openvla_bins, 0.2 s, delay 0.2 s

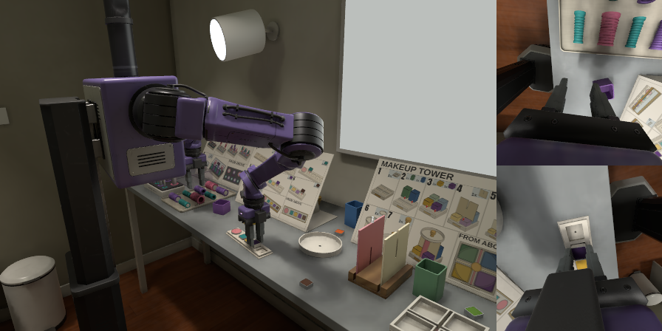R 23 245 1083, 4 96 27, -84 18 -52, 27. L -217 76 1351, 3 96 28, 84 -18 52, 44. Base. Camera 570, -4 -96 -28

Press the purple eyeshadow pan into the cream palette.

128 133 129 128 128 128 0 128 128 128 128 128 128 119 128 128 128
